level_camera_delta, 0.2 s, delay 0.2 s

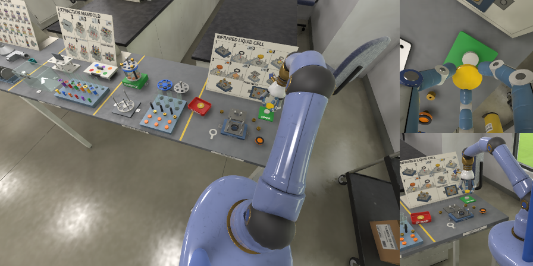R 368 633 567, -1 100 0, 95 1 -31, 35, tips 0 -24 146, 23 13 146, -23 13 146. Base. Camera 702, 0 85 53, 100 0 0

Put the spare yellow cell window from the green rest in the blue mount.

R438483464500500500485t500510496i485492494m515493494 B500500500
